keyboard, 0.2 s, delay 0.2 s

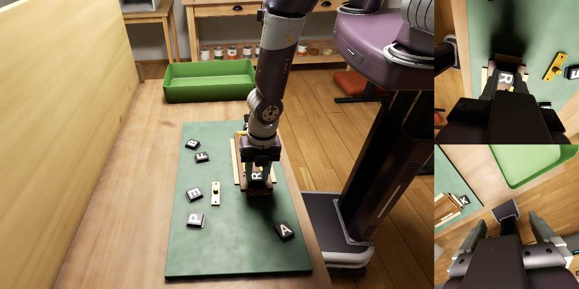R 172 330 919, -1 100 1, 28 0 96, 94. L 89 519 463, -1 100 -1, -100 -1 -3, 35. Base. Camera 1431, -2 66 75, 100 4 0

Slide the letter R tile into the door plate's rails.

L> d1 f11 x11
